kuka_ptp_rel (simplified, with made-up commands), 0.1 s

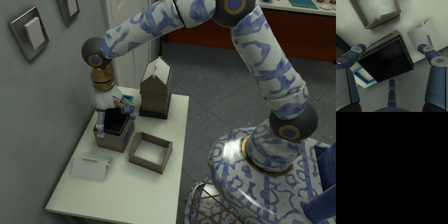R joints 13 39 30 87 -20 60 -14, 573 66 112, -1 2 -100, 82 57 0, 125, tips 0 -71 147, 61 35 147, -61 35 147. Torso joints 472. Camera 290 451 656, 16 -66 -74, -95 -30 6

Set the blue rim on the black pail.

PTP_REL {A1 0.18, A2 -0.78, A3 0.24, A4 -0.17, A5 0.39, A6 0.87, A7 -0.22}
GRIP(123.6)
SET_thumb({thumb_x 0.0, thumb_y 2.9, thumb_z 0.1})
SET_middle({middle_x 1.7, middle_y -0.3, middle_z 0.2})
